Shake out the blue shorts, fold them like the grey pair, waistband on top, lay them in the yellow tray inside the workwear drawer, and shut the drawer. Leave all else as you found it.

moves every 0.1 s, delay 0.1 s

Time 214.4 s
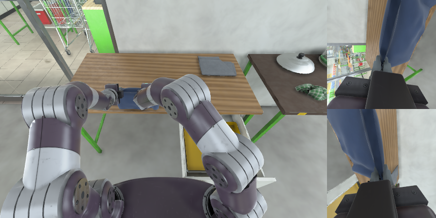C552 R480638393500557582501418557013e512560304 L441639391501557582499582443009e447556294 E500552

R501480496497500500500 L500480496496499501500
R502483496497500500500 L501481496496500500500
R502489498 L501488498
R501495499
hold
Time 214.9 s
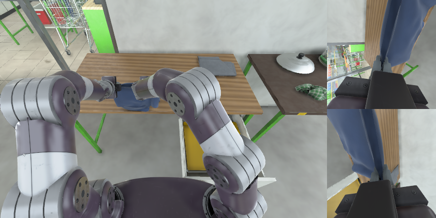C552 R480629392500562578501422562013e514554301 L441630389501562578499578438009e448549291 E500552

hold
hold
hold
hold
hold
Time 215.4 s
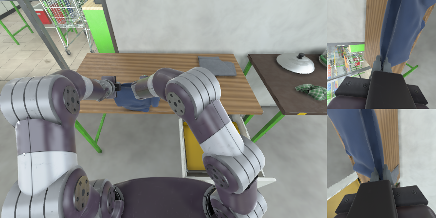C552 R480629392500562578501422562013e514554301 L441630390501562578499578438009e448549291 E500552

hold
hold
hold
hold
hold
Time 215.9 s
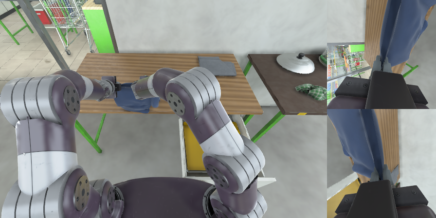C552 R480629392500562578501422562013e514554301 L441630390501562578499578438009e448549291 E500552

hold
hold
hold
hold
hold
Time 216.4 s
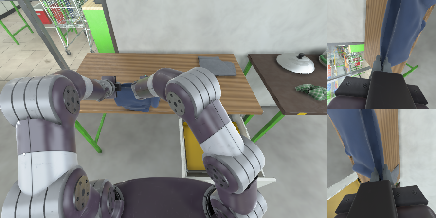C552 R480629392500562578501422562013e514554301 L441630390501562578499578438009e448549291 E500552

hold
hold
hold
hold
hold
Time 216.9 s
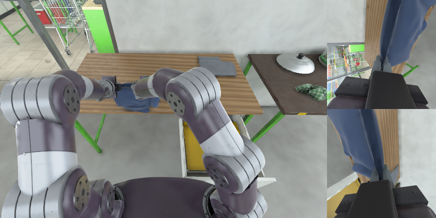C552 R480629392500562578501422562013e514554301 L441630390501562578499578438009e448549291 E500552

hold
hold
hold
hold
hold
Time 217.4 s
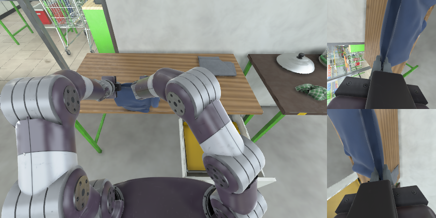C552 R480629392500562578501422562013e514554301 L441630390501562578499578438009e448549291 E500552

hold
hold
hold
hold
hold
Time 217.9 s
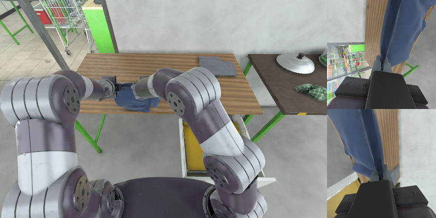C552 R480629392500562578501422562013e514554301 L441630390501562578499578438009e448549291 E500552

R509496495 L509496494501500500500
R517493490501500500500 L517493490502500500500
R521491487502500500500e507492494 L522490487e508500483
R523492487502500499500e505492496 L524491486502501500500e508498485
R524493489502500500500e506492497 L525493488502501500500e507499486
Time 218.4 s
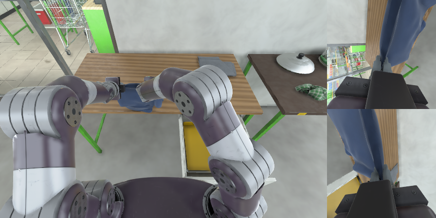C552 R486627388500560580501420560013e518551298 L447628386500560580499580440009e450550286 E500552

R525494489502500500500 L526495489502500500500e507498489
R526496489502500500500 L528496490502500499500e507493494
R527498489 L529497490e508490499
R527499490 L529498490
R528499490 L528500490500501500500
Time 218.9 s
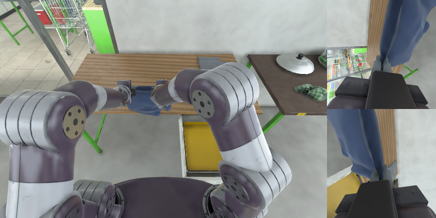C552 R500627383500558581501419558013e525546293 L460627381500558582500582442009e454548281 E500552

R527500491e518502486 L528500491e509489506
R526500491e517504485 L527499491e510489508
R526500491e515501488 L526500491e510493506
R525500491e512499490 L525500492e510496504
R523502493 L524501493e509499503
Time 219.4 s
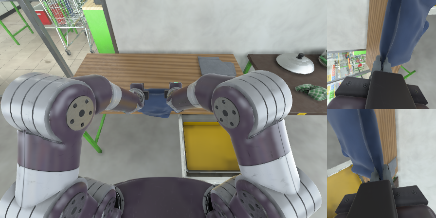C552 R513626379500558581501419558013e533545287 L474627376500558582499582442009e459542284 E500552

R520502494 L521501494
R512500496 L513501496
hold
hold
hold
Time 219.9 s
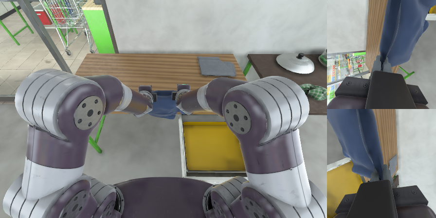C552 R520627377501558581501419558013e537545284 L481628374500558582499582442009e463542285 E500552

R500499498
hold
hold
hold
hold
B500499500
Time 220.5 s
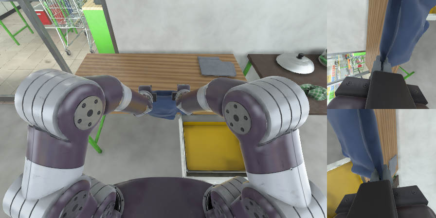C552 R520627377501558581500419558013e537545284 L481628374500558581499581442009e463542285 E500552

B500494500
B500484500
B500472500
B500462500
B500452499
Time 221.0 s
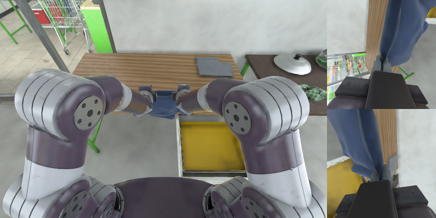C552 R521627377501558581500419558013e537545284 L482628374501558582499582442009e463542285 E500552

B499445499
B499439500
L500498498 B500434500
B500432499
B500431499
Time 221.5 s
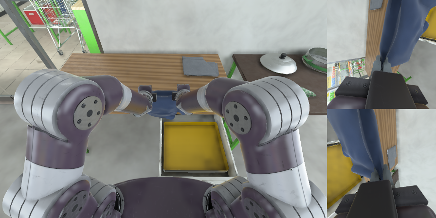C552 R520627377501558581500419558013e537545284 L481628374501558582499582442009e463542285 E500552

B500433500
B500436500
B499442499
B499449499
B500457500
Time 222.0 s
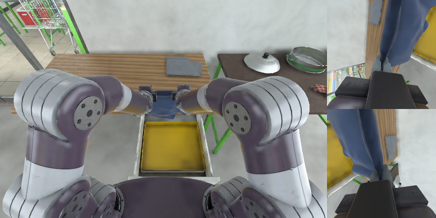C552 R520627377500558581501419558013e536545284 L480628374500558581498581442009e462542285 E500552

B500467500
R497499500 L497499500500500499500 B500478500
L497499499 B500489500
hold
hold
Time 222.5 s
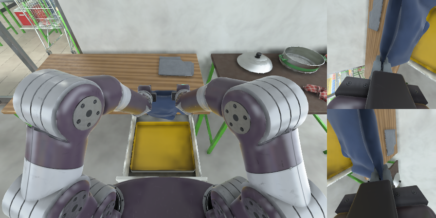C552 R519627377500558581501419558013e536545284 L480628374500558581499581442009e461542284 E500552

hold
hold
hold
hold
hold
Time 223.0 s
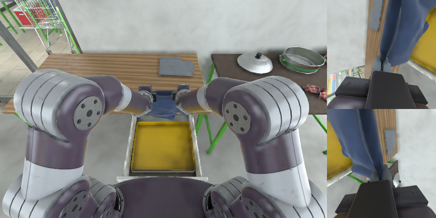C552 R520627377501558581501419558013e537545284 L481628374501558581499581442009e462542285 E500552

hold
hold
hold
hold
hold
hold
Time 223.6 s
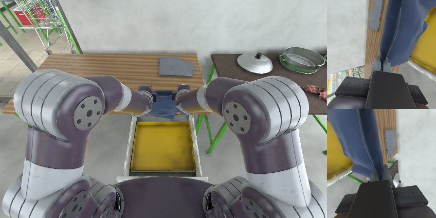C552 R520627377501558581500419558013e537545284 L481628374501558581499581442009e463542285 E500552

R500508498499500500500 L499508499499500500500
R499517498498500500500 L499517499498500500500
R499522500497500500500 L499522499497500500500
R499522500497500500500 L499523499497500500500
R499522499497499500500 L499523500497500500500
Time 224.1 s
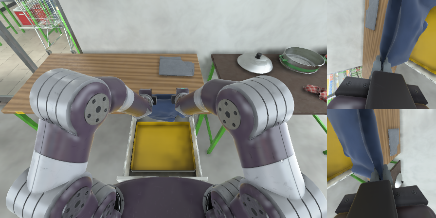C552 R520635377501561579501421561013e536548287 L480635374501561579499579439009e464544288 E500552

R499523499497499500500 L499523500497500500500
R499524499497500500500 L499523500496499500500
R499524500497500500500 L499524501496499500500
R499524502496500500500 L499525502496500500500
R500525505495500501500 L499525505495501500500
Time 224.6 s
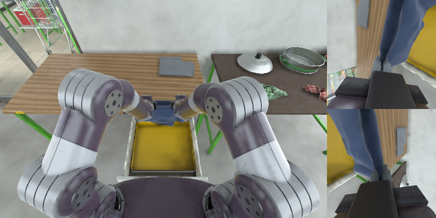C552 R519649378501567574500426567013e533555296 L480650376500567575500575433009e467552298 E500552

R500525508495500501500 L499524508495500500500
R500525510495500500500 L500525511495500500500
R500525511495500500500 L500525511495500500500
R500525510495500500500 L500525510494500500500
R500525506494500500500 L500525506494500500500
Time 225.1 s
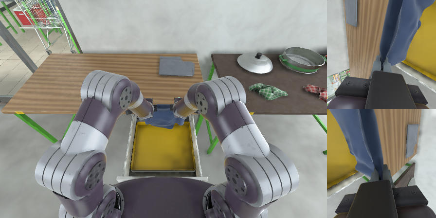C552 R519662383500573568501432573013e531562305 L480663381500573568500568427009e469559307 E500552

R500525501494500500500 L500526501494500500500
R500526494494500500500 L500526495495500500500
R500527489494500500500 L500527489494500500500
R500527486495499500500 L501527487495500500500
R500526485496499500500 L500527486496500500500
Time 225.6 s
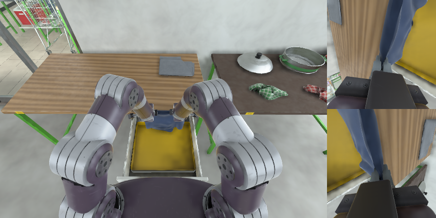C552 R519677382501581559501441581013e530571313 L480678379500580560500560420009e470568315 E500552

R500526485497500500500 L500527485497500500500
R500526485498500500500 L500527484497500500500
R500526483498500500500 L500526484497501500500
R500524483498500501500 L500525483497501500500
R500524482497500501500 L500524482497500500500
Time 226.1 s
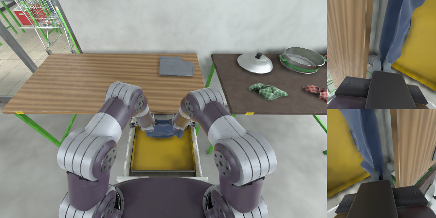C552 R519692374500584555500445584013e528580315 L480693372500584555499555416009e472577318 E500552

R500523481497500500500 L500523482
R500522481497500500500 L500522481497500500500
R500521480497500500500 L499522480497500500500
R500520478497500500500 L500521479497500500500
R500519478497500500500 L500520478497500500500
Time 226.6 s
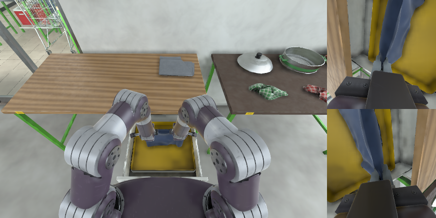C552 R519705365500586550501450586012e526588316 L480705362500586551499551414009e475586320 E500552

R500518477497500500500 L500518477496500500500
R500517477497499500500 L500518477496500500500
R500517477497499500500 L500517477497500499500
R500517477497500500500e498507500 L500517477497500499500e503514495
R500515478497500500500 L500516477496500500500
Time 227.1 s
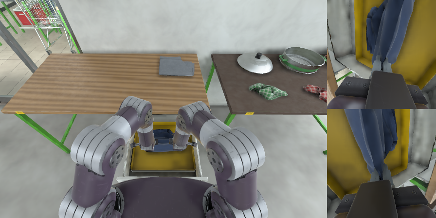C552 R519715353500589546500454589012e524595315 L479715351500589546500546411009e478594319 E500552

R500515477497500500500 L500515478496500500500
R500513478496500500500 L500514478496501500500
R501513479496500500500 L500514479496500500500
R500512479496500501500 L500513479496500500500
R500512479497500501500 L500512479496500500500
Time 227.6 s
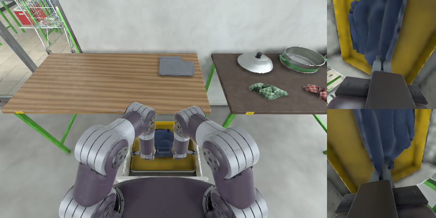C552 R519722342500592540500460592012e521599314 L480723340500592540500540408009e480599318 E500552

R500511479497500500500 L500511479497500500500
R500509481497500500500 L500510481497500500500
R500505488 L500505488
R500501495499500500500 L500501495
hold
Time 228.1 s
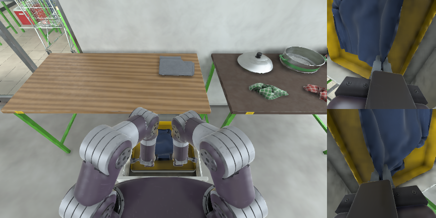C552 R519727334500593536501464593012e519604312 L480727331500593536500536407009e483604316 E500552

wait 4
R499500500 L499500500
hold
hold
hold
R500500493497500500500 L500500493497500500500
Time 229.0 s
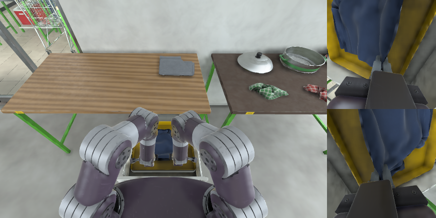C552 R519727334500594535501465594012e519604312 L479727332500594535500535406009e483604316 E500552

R500501487494500500500 L500502488494500500500
R500501485493500500500 L500502485492500500500
R500502485492500500500 L500502484492500500500
R500502485492500500500 L500502484492500500500
R500502486493500500500 L500502486493500500500
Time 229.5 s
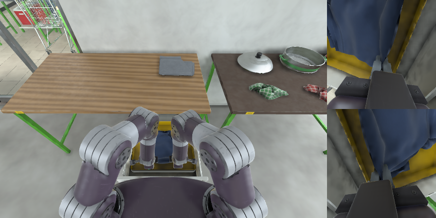C552 R519728327500597523501477597012e519603312 L479729325500597524500524403009e483603316 E500552

R500500491 L500501491
L500500496498501500500
hold
L500499500
hold
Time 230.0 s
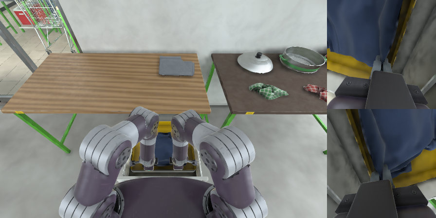C552 R519728325500598520500480598012e519603312 L479729322500598520499520402009e483603316 E500552

hold
R500502503503500500500 L500502502503500500500
R500504506506500500500 L500504506506500500500
R500505508508500500500 L500505508508500500500
R500505509509500500500 L500505509509500500500
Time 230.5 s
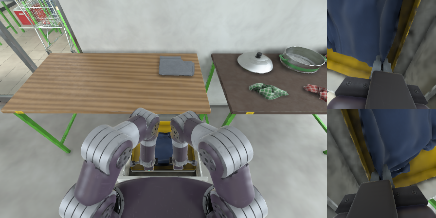C552 R519730327500597525501475597012e518604312 L479731324500597525499525403009e483605316 E500552

R500505508509500500500 L500505508509500499500
R500504507508500500500 L500504507508499499500
R500502504505500500500 L500502504505500500500
R500500501
L501499500501500500500
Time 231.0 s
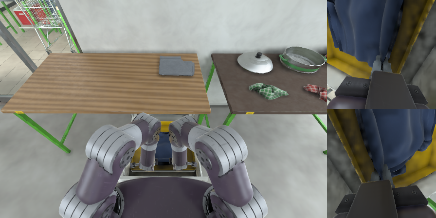C552 R519732330500593537501463593012e517609311 L479733328500593537499537407009e484610315 E500552

hold
hold
hold
R500499500500500500530 L500500500500500500534
hold
hold
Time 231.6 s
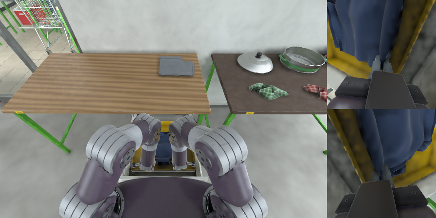C552 R519732330500593537501463593029e517609311 L479733328500593537500537407040e485610315 E500552

hold
hold
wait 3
R500489496499500500500 L500488496499500500500
R500478493497500500500 L500476494497500500500
R500473493496500500500 L500470494496500500500
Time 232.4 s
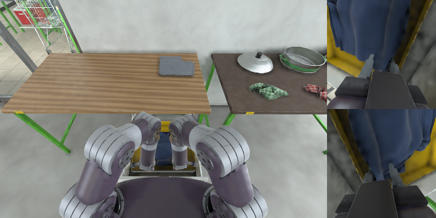C552 R519727329500594535501465594042e517604310 L479728327500594535500535406043e484605314 E500552

R500472495496500500500 L499470495495500500500
R500470497 L500468498
R500468500 L500466501501500500500
R501466504502500500500 L499464505504500500500
R503465507504500500500 L498462509505500501500
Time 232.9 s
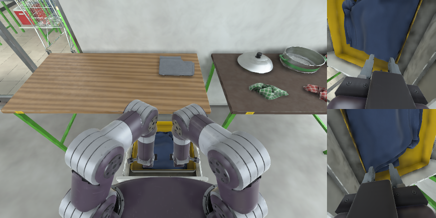C552 R519713328500595532501468595042e519591309 L479713326501594533500533406043e482591312 E500552

R503464510506500500500 L497461512505500501500
R503464512506500500500 L496463513506500500500
R504466513506500499500 L495466513506500500500
R505469513506500499500 L493469511506500500500
R507472513506500500500 L490472510507500500500
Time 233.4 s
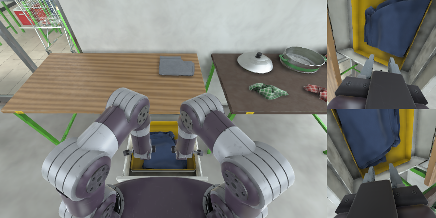C552 R521695334500591541500459591042e523575304 L477694333501591542499542409043e477573308 E500552

R509474513507500500500 L486474509507500501500
R513475512507500500500 L482475510507500501500
R517477510507500500500 L479477512507499500500
R522478509507501499500e519487489 L475478513507499500500
R526479508506501499500e522488488 L472479512506500501500
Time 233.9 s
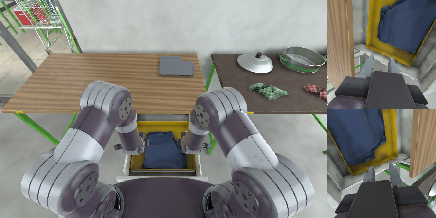C552 R528682340499585552500448586042e531565300 L469681339501585553500553415043e468563303 E500552

R529481508506500500500 L469480513506500501500
R532483507506500500500 L466482514506500501500
R533484507506501500500e524492499 L464485514506499501500e484496496
R534485506506501500500e524493499 L463487513506499501500e472496493
R536488506506500499500e525497497 L462489513506500500500
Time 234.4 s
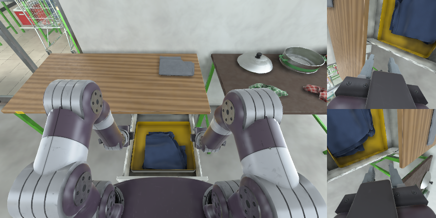C552 R544673345499579561501439579042e544560295 L452673346500579561500561421043e453559300 E500552

R536490506506500499500e525500495 L462490513505500501500
R535491506506501500500e524500497 L463492513505499501500
R532493505505501500500e522501498 L466494512505499501500
R521496503e514501499 L479497506
Re505501499 L492498502
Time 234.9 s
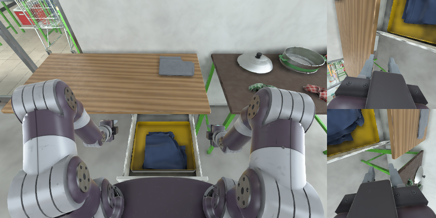C552 R563668348499573568500432573042e558559293 L433669353500573568500568427043e438558299 E500552

R501499499
hold
hold
B499505500
B497515500
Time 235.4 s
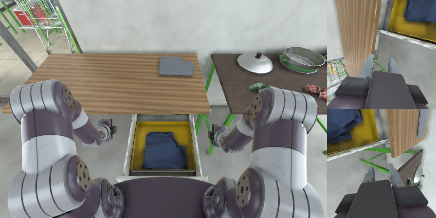C552 R563668348500573568500432573042e558559293 L433668353500573568500568427043e438558299 E500552

B495527500
B493537500
B492546500
B491554500
B489560499
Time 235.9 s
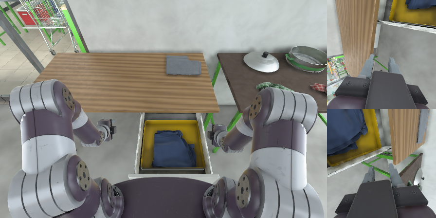C552 R562668347500573568500432573042e560559293 L432668353500573568500568427043e440558299 E500552

B488564499
B488567500
B488568500
B488567500
B488563500
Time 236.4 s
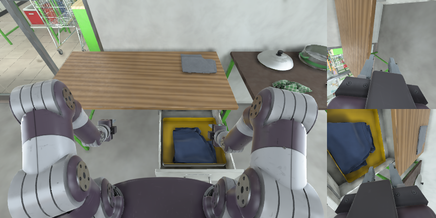C552 R563668348500573568500432573042e562559294 L433668353500573568500568427043e442558300 E500552

B489557500
B491550499
B493542499
B494533500
B496523500
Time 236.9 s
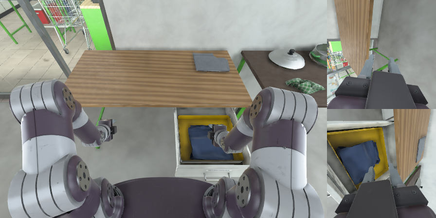C552 R563668348500573568500432573042e561559294 L433669353500573568500568427043e441558299 E500552

B498511500
hold
hold
hold
hold
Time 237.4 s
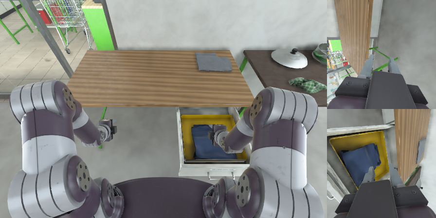C552 R563669348500573568501432573042e557559293 L433668353500573568499568427043e438558299 E500552

hold
hold
hold
R509499489502500500500e510500501 Le500500499
R517499479504500500500e519502497
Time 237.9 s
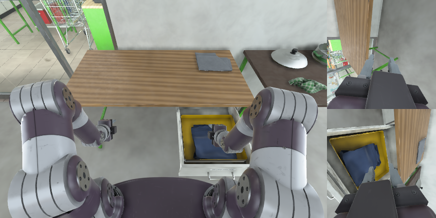C552 R563668347500573568500432573042e558559293 L433669353500573568500568427043e438558299 E500552

R521500474506500500500e525505492
R521500473506500500500e527508488
R521501473506500500500
R520502472507500500500
R520503471507500500500
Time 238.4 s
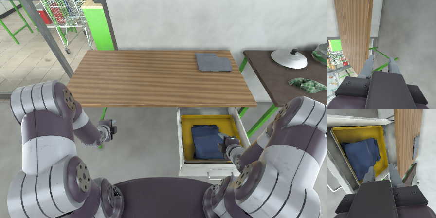C552 R574669333500566575500425566042e571562288 L433669353500573568500568427043e438559299 E500552

R519503470507500500500
R518504469507501500500
R518505469507501500500
R516506469507500500500
R516508468507500500500
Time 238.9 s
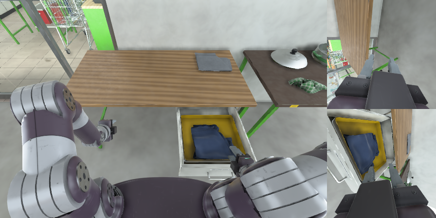C552 R584672317500555583500417555042e588570271 L433669353500573568500568427043e438559299 E500552

R515512466507500500500
R515516464507500500500
R514521464507500500500
R512524466507500500500
R508526471507500500500
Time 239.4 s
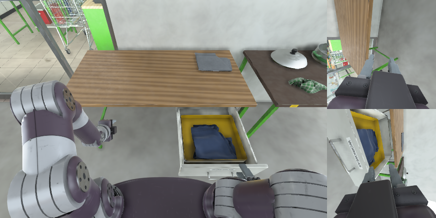C552 R591681297500542591500409542042e599589240 L433669353500573568500568427043e438559299 E500552

R504528476507500500500
R500530481507500500500
R497532485508500500500
R496535489508500500500
R495537492508500500500
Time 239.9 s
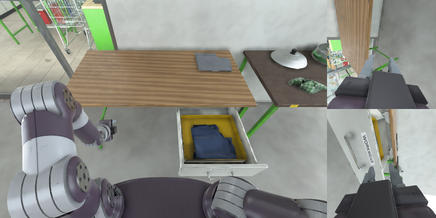C552 R591695287500528596500404528042e599609227 L433669353500573568500568427043e438559299 E500552

R495537496506500500500
R495535499504500500500
R494533502502500500500
R491532504
R489530506
